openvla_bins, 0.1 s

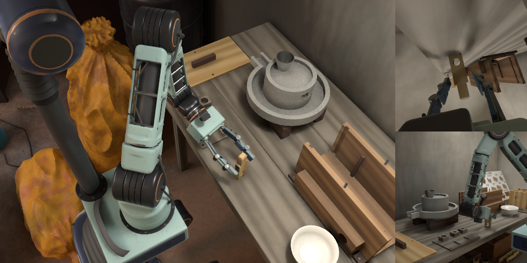R 126 91 1163, 67 74 -9, 70 -58 42, 64. Base. Camera 1070, -2 -59 -81

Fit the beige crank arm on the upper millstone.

128 128 128 138 120 134 118 128 128 128
